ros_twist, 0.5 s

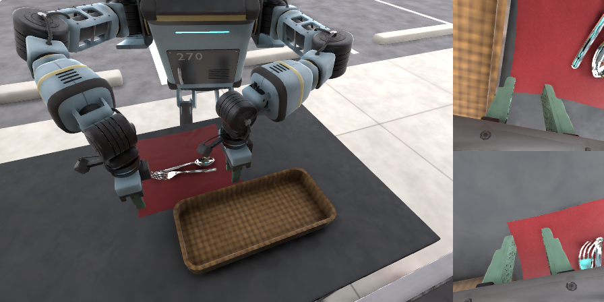R 622 -184 48, 0 0 -100, -97 -25 0, 35. L 561 63 48, 1 0 -100, -97 -24 -1, 35. Base. Camera 960 -2 552, -69 8 -72, 9 100 2

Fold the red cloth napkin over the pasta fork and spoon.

right_twist: {linear: {x: -0.010, y: 0.024, z: -0.073}, angular: {x: 0.00, y: -0.01, z: 0.00}}
right_gripper: {position: 0.035}
left_twist: {linear: {x: -0.008, y: -0.002, z: -0.071}, angular: {x: -0.01, y: -0.01, z: 0.00}}
left_gripper: {position: 0.035}
cmd_vel: {linear: {x: 0.000, y: 0.000}, angular: {z: 0.000}}
